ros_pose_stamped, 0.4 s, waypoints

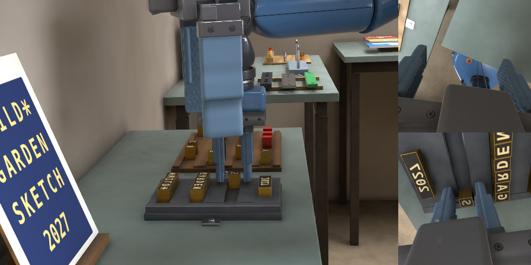R 459 -127 858, 0 0 -100, 97 -26 0, 28. L 550 265 1028, 0 0 -100, 0 -100 0, 94. Base. Camera 630 779 1125, -13 -97 -22, -99 14 -5
right_pose: {position: {x: 0.4592, y: -0.1267, z: 0.8580}, orientation: {x: 0.793, y: 0.609, z: 0.000, w: 0.002}}
right_gripper: {position: 0.0279}
left_pose: {position: {x: 0.5499, y: 0.2649, z: 1.0282}, orientation: {x: -1.000, y: 0.000, z: 0.000, w: 0.000}}
left_gripper: {position: 0.0940}
base: {forward: 0.0000, left: 0.0000, turn_left: 0.000}

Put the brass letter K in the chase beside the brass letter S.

right_pose: {position: {x: 0.4529, y: -0.1738, z: 0.8856}, orientation: {x: 0.793, y: 0.609, z: 0.001, w: 0.003}}
left_pose: {position: {x: 0.5499, y: 0.2648, z: 1.0283}, orientation: {x: -1.000, y: 0.000, z: 0.000, w: 0.000}}
base: {forward: 0.0001, left: 0.0000, turn_left: 0.000}
